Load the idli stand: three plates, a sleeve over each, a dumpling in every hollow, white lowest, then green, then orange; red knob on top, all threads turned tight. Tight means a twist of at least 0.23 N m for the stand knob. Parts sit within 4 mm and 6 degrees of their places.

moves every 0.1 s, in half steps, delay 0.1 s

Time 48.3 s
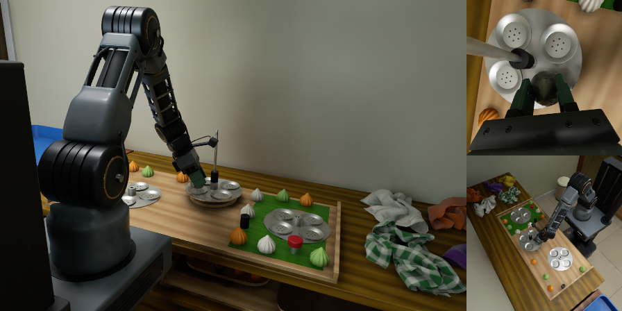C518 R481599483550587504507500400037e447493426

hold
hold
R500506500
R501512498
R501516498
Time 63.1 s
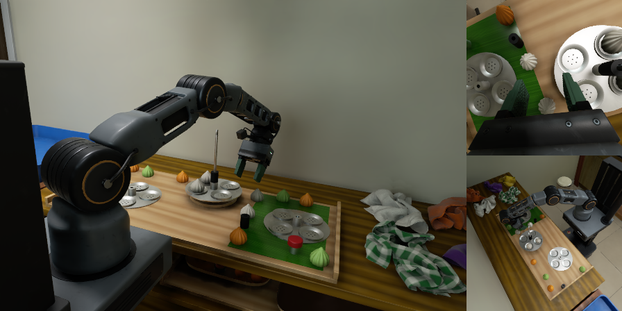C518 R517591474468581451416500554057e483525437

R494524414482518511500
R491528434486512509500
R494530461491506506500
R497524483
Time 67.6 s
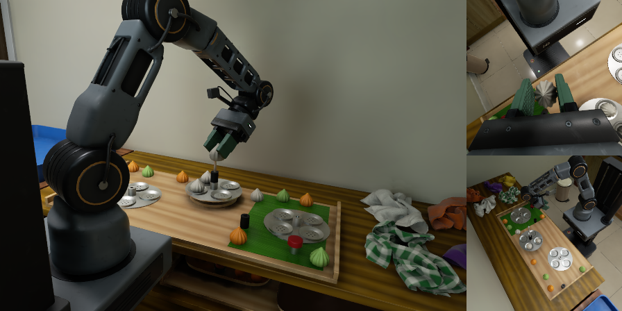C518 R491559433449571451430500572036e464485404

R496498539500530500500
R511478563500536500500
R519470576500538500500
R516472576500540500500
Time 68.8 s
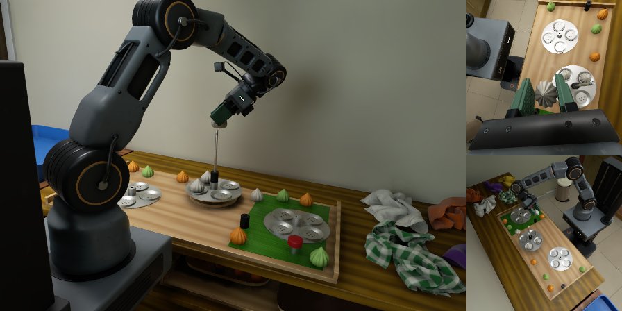C518 R490542469430571504505500600036e468488408

R522468568500514500500
R530500567502500501500
R532538561502488501500
R530572554500480500500
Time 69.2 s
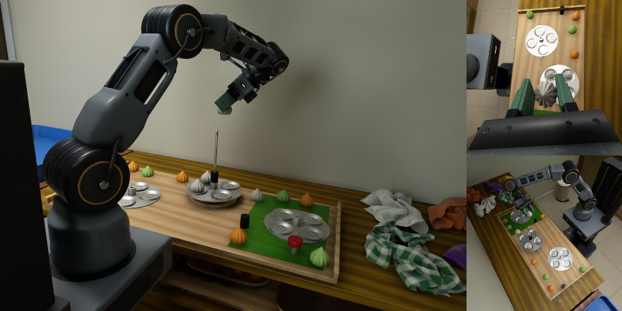C518 R494537481430571509513500599036e472494415

R524594548500478500500
R517608537500480500500
R514612528502484501500
R510612517502488501500
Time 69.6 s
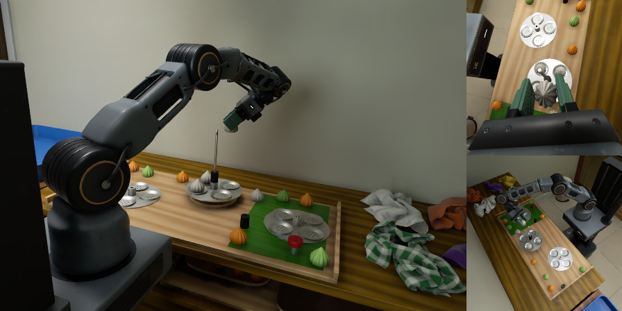C518 R500558492429571498497500600036e482514430

R508614513500492500500
R503614510501494498500
R502608507501496498500
R502594501
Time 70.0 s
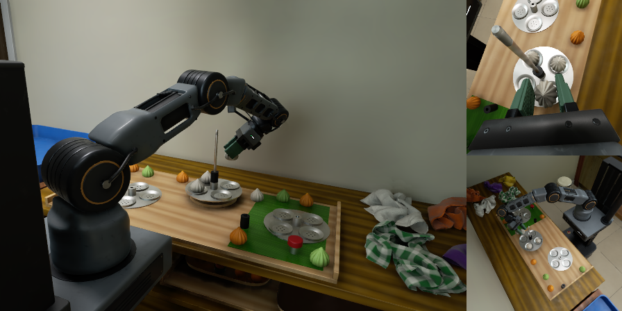C518 R501579495429570494491500600036e484524435

R502574501
R502552501500500500500
R500538500
R500520500
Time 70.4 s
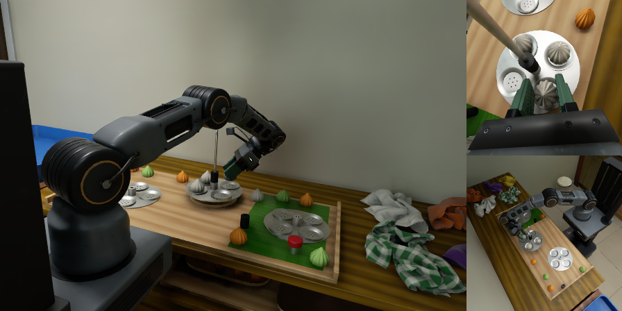C518 R501596495429570493490500600036e486532437

hold
hold
hold
hold
R500506500
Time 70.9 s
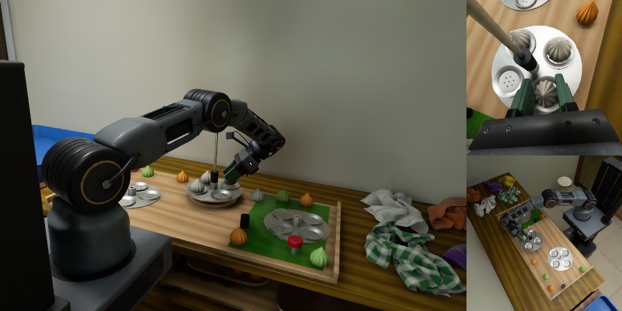C518 R501598495429571493490500600036e487534438

R500510500
R500512500
R502510501
hold
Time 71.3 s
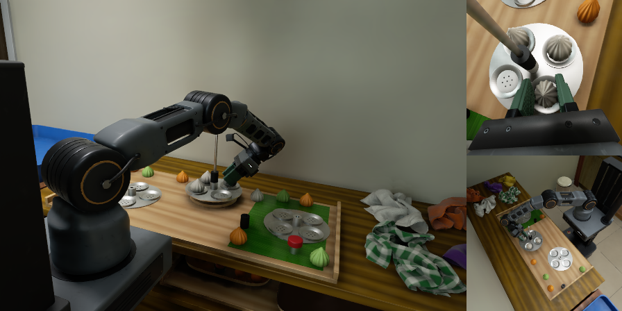C518 R501600495429570493490500600036e487535438

R500502500
hold
hold
R500500500500500500521
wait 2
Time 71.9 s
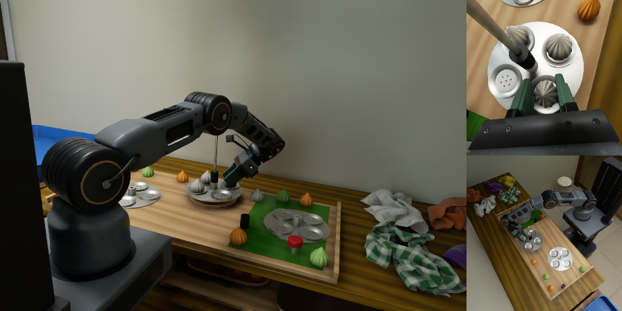C518 R501601496429570493490500600036e487535438

hold
hold
hold
hold
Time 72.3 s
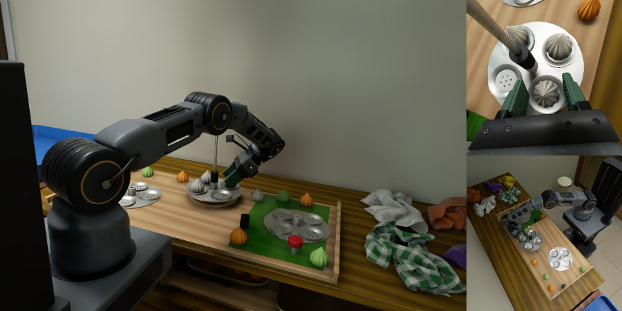C518 R501601496429570493490500600057e487535438

hold
R506494499500502500500
R512486497500508500500
R525476493500516500500
R536472492500522500500
R548480488500530500500
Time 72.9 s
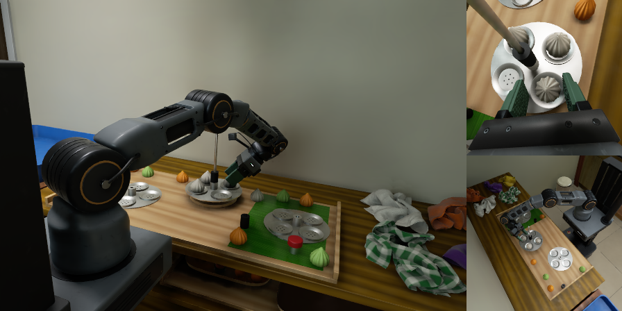C518 R504598495429570497496500600057e488533436

R554490487500536500500
R558498485500538500500
R557502487500536500500
R548510488500530500500
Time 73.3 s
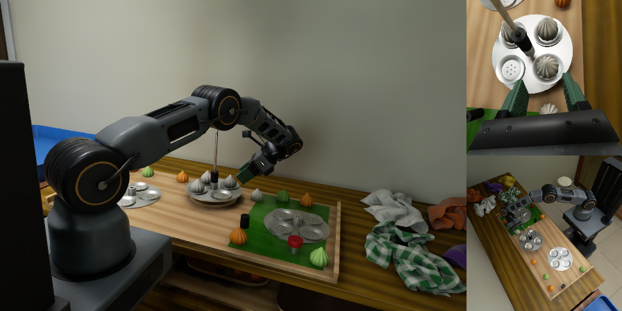C518 R515596492430570515521500598057e493530430

R540518490501524498500
R528520493501518498500
R518514496500512500500
hold
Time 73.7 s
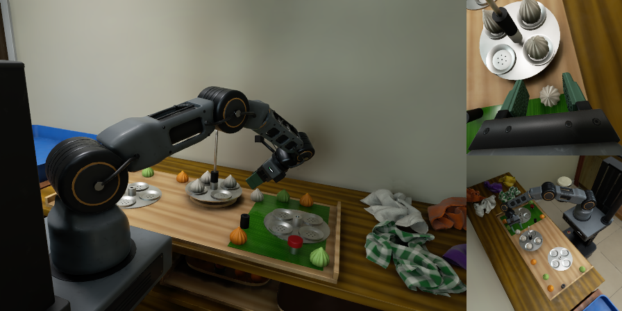C518 R524598490435570528539500592057e496531427

hold
hold
hold
R499516502
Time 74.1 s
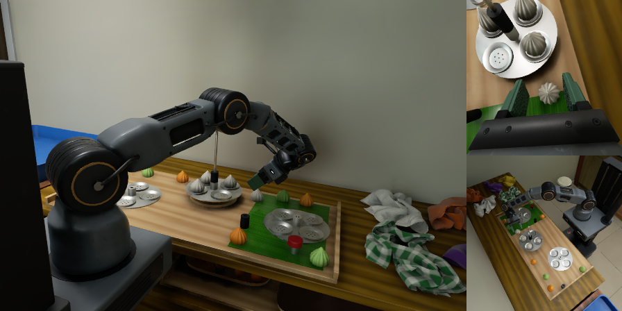C518 R525599490435570529541500591057e497531426

R499532502
R500542503
R502538501
R500530500
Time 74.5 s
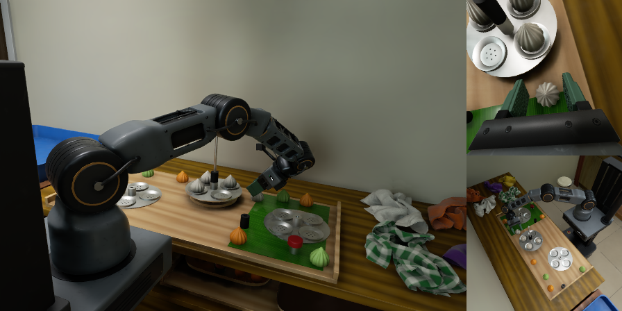C518 R525606490435570529541500591057e498535427

R500518500
hold
hold
R500500500
